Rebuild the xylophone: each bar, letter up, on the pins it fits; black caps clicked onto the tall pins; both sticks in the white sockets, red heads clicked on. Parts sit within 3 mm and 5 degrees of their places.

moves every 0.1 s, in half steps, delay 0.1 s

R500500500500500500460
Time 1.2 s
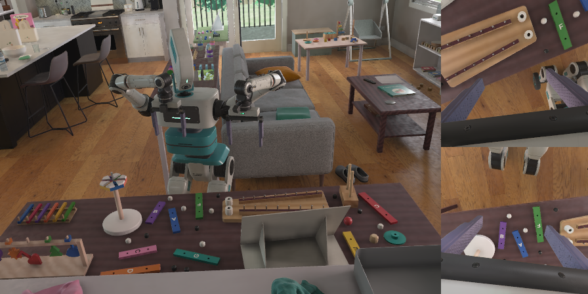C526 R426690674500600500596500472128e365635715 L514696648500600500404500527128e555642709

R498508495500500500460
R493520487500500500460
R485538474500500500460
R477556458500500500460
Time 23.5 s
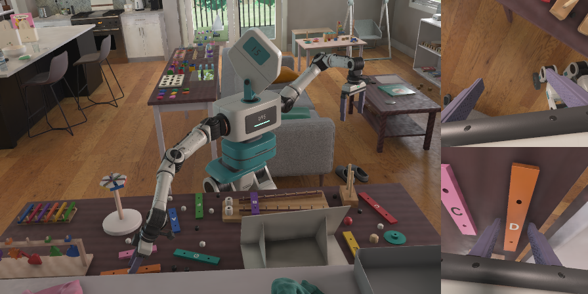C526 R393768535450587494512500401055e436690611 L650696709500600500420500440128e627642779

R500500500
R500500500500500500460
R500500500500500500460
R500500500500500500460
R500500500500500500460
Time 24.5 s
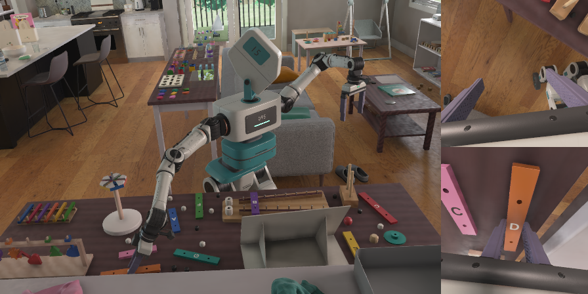C526 R393767535450587494512500401032e435690611 L650696709500600500420500440128e627642779

R504434502498510499500
R509412505497516496500
R521404511497522494500
R535406519497526494500
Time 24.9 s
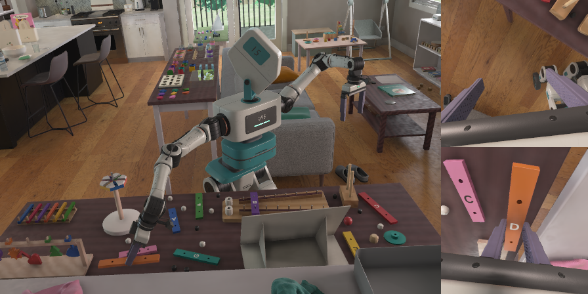C526 R394752536452588497503498400032e434685612 L650696709500600500420500440128e627642779

R556418528498528495500
R574434535499528493500
R589458541499528493500e488480514
R596478545498526495500e485486515
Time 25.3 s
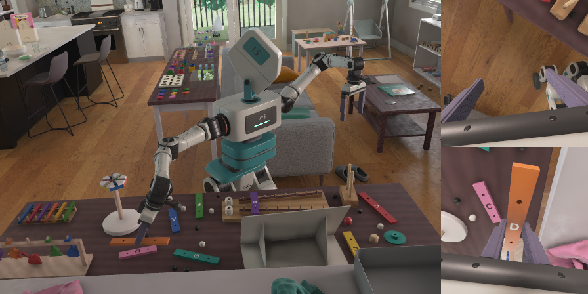C526 R408735543457590504482496402032e432678614 L650696709500600500420500440128e627642779

R600492547498524495500
R602500548501522494500
R603504549503522495500
R604504547502522496500
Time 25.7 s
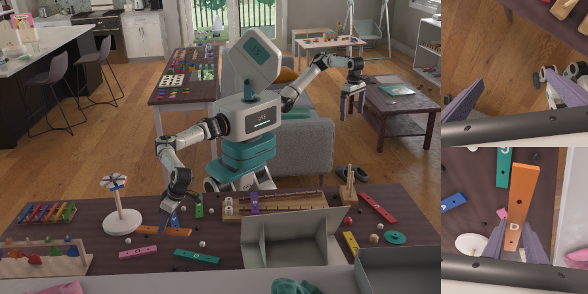C526 R430733553462592510465496406032e429677616 L650696709500600500420500440128e627642779

R604502547502522496500
R603504549503522495500
R604504547501522494500e523488487
R604504547502522496500
